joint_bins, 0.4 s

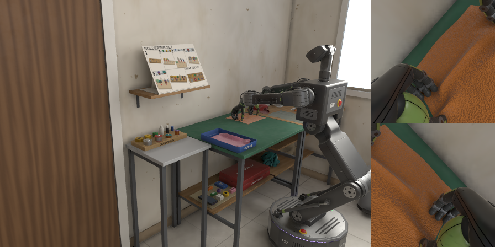R joints 84 27 -98 63 -106 48 -151, 656 -161 18, -8 -3 -100, 97 25 -8, 42, tips 15 18 125, 21 76 125, 4 74 125, -13 75 121, -28 77 109. L joints 80 13 -93 63 57 -59 51, 640 39 17, -6 3 -100, -99 14 7, 41, tips 15 -18 124, 21 -75 126, 4 -74 125, -13 -73 122, -27 -75 109. Torso joints 363. Base. Camera -853 1781 711, 74 -59 -31, -62 -78 0

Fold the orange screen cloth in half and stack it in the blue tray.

125 137 125 145 102 110 154 51 129 141 126 128 121 127 128 124 127 128 124 128 128 124 128 124 135 125 144 101 137 152 46 129 117 127 128 135 127 128 133 127 128 131 128 128 132 128 128 128 128 128
